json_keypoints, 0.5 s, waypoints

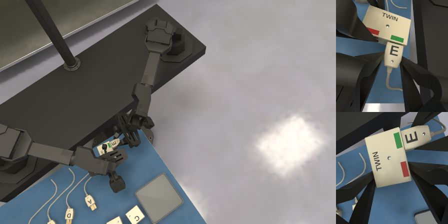R 368 -142 90, -40 12 -91, 23 97 3, 54. L 338 -75 94, -13 -59 -80, -98 21 1, 29. Camera 744 -120 1127, -33 25 -91, 65 76 -2
{"right": {"points": [415.7, -156.5, 199.6, 359.5, -177.7, 89.2, 376.8, -105.4, 91.6]}, "left": {"points": [354.1, -4.7, 189.4, 314.1, -70.2, 94.0, 361.9, -80.6, 93.7]}}

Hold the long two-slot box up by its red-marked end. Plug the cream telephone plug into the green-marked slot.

{"right": {"points": [416.7, -156.9, 199.4, 362.7, -172.8, 88.7, 377.8, -110.5, 91.0]}, "left": {"points": [355.4, -4.8, 188.4, 320.2, -71.9, 93.4, 358.1, -80.2, 93.1]}}
